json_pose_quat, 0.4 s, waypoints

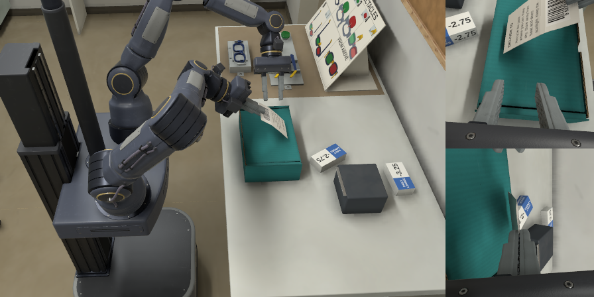R 463 4 169, 82 0 -57, 57 0 82, 0. L 517 112 128, 1 -71 -71, -100 -2 0, 36. Base. Camera 324 -942 1025, 2 68 -73, 100 -4 -1
{"right": {"position": [0.463, 0.004, 0.169], "rotation": [0.326, 0.626, 0.628, 0.328], "gripper": 0.000}, "left": {"position": [0.517, 0.112, 0.128], "rotation": [0.269, 0.659, -0.648, 0.272], "gripper": 0.036}, "base": [0.000, 0.000, 0.000]}

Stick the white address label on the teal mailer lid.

{"right": {"position": [0.462, 0.003, 0.150], "rotation": [0.324, 0.623, 0.631, 0.329]}}
